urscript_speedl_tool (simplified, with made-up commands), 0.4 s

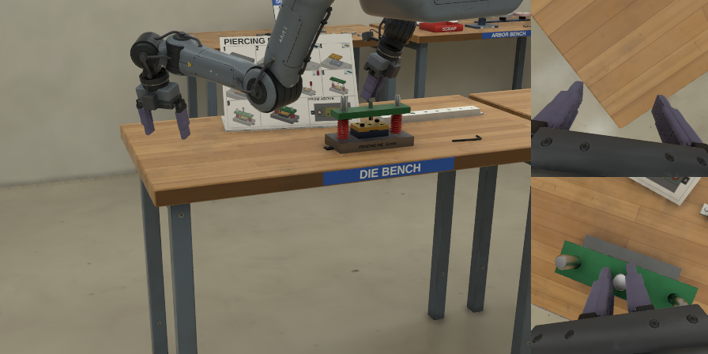R 283 420 1924, -31 91 27, 67 1 74, 21. L -245 450 1665, 12 97 22, 89 -1 -45, 94. Base. Camera 566, 0 32 95, 100 1 0

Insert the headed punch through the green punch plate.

right: speedl(in_tool([-0.024, 0.000, 0.041, 0.00, 0.00, 0.00]), a=5)
right: rq_move(255)
left: speedl(in_tool([0.000, 0.000, 0.000, 0.00, 0.00, 0.00]), a=5)
left: rq_move(0)
set_base([0.000, 0.000, 0.000])
